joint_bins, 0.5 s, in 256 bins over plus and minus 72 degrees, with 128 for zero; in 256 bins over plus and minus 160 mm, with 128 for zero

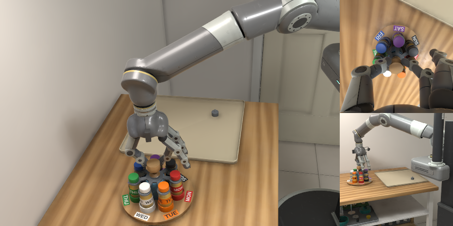R joints -34 64 -33 58 9 78 160, 740 234 139, 0 -1 -100, -100 -5 0, 24, tips 0 -25 174, 30 94 176, 0 23 177, -30 95 176. Torso joints 882. Camera 650 1054 864, 3 -82 -57, -100 2 -8

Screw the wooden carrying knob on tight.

128 128 128 128 128 128 128 0 128 131 128 128 128 128 128 125 128 128 128 128 128
